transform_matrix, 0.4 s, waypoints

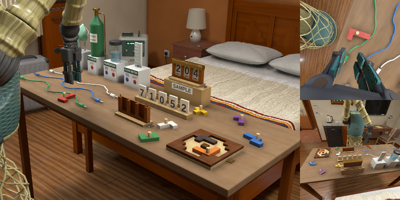R 494 164 126, 0 -1 -100, 96 29 0, 34. Camera -189 -1414 665, 54 76 -36, 82 -57 1
matrix: -0.294 0.956 0.005 0.494 0.956 0.294 -0.007 0.164 -0.008 0.003 -1.000 0.126; gripper: 0.034

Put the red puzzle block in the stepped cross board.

matrix: -0.296 0.955 0.008 0.478 0.955 0.296 0.001 0.236 -0.001 0.008 -1.000 0.099
